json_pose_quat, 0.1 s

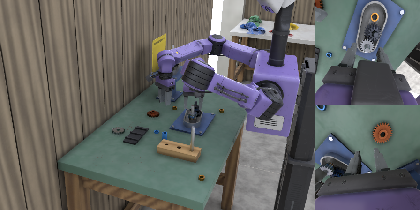R 531 -44 88, 0 0 -100, 83 -56 0, 36. L 380 8 109, 5 -24 -97, -98 -18 -1, 56. Base. Camera 96 1508 807, 26 -87 -42, -95 -30 2
{"right": {"position": [0.531, -0.044, 0.088], "rotation": [0.001, -0.883, -0.470, 0.001], "gripper": 0.036}, "left": {"position": [0.380, 0.008, 0.109], "rotation": [0.076, 0.761, -0.637, 0.098], "gripper": 0.056}, "base": [0.000, 0.000, 0.000]}

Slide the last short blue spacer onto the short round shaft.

{"right": {"position": [0.532, -0.017, 0.081], "rotation": [0.001, -0.883, -0.470, 0.000]}, "left": {"position": [0.388, 0.038, 0.131], "rotation": [0.069, 0.759, -0.641, 0.085], "gripper": 0.073}}
